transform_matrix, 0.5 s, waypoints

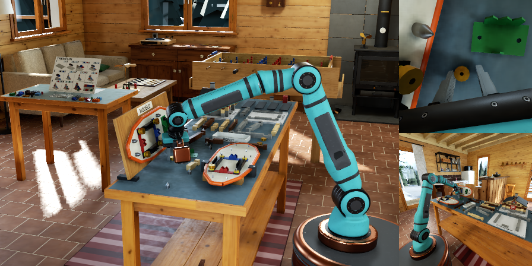R 837 -144 16, 4 -32 -95, -99 -12 0, 40. Base. Camera 965 1904 735, -11 -95 -28, -99 12 0
matrix: 0.112 -0.993 0.039 0.837 -0.938 -0.119 -0.324 -0.144 0.327 0.000 -0.945 0.016; gripper: 0.040
base: 0.000 0.000 0.000

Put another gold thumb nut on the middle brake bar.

matrix: 0.121 -0.992 0.040 0.836 -0.938 -0.128 -0.323 -0.138 0.326 0.002 -0.945 0.034; gripper: 0.000
